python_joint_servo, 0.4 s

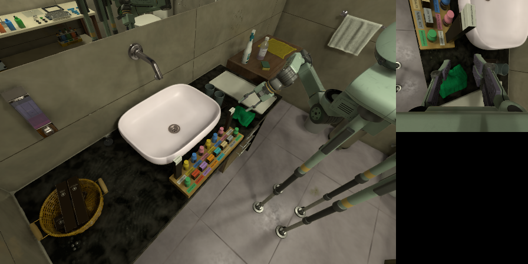R joints 32 102 -61 139 -90 86 11, 528 271 195, 38 38 -84, 89 8 44, 49. Torso joints 617. Base. Camera 122 962 864, 46 -42 -78, -60 -80 7
arm.servo_j([0.562, 1.779, -1.063, 2.419, -1.568, 1.501, 0.187])
arm.gripper.move(0.049)
torso.move(0.617)
base.move(0.000, 0.000, 0.000)

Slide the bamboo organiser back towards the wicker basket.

arm.servo_j([0.616, 1.687, -1.067, 2.421, -1.540, 1.460, -0.205])
